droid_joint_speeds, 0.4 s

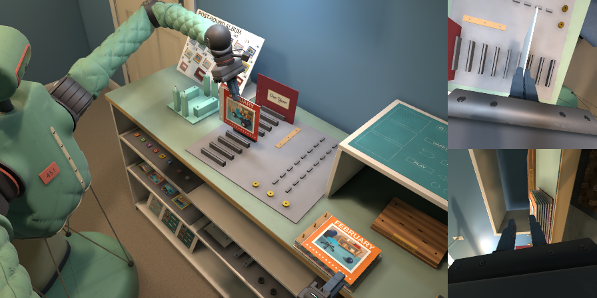R joints 102 42 -124 81 -119 -31 119, 1020 -179 879, 58 81 0, 12 -9 -99, 25. L joints 135 74 -116 123 -78 75 18, 652 368 1025, 36 -22 -91, -51 -86 0, 1. Torso joints 461. Base. Camera 822 -704 1758, -14 73 -67, 98 20 1

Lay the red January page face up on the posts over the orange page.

[0.00, 0.00, 0.00, 0.00, 0.00, 0.00, 0.00, 0.77, 0.14, -0.17, 0.17, -0.26, 0.30, 0.21, -0.05, 1.00, -0.001, 0.000, 0.000, 0.000]
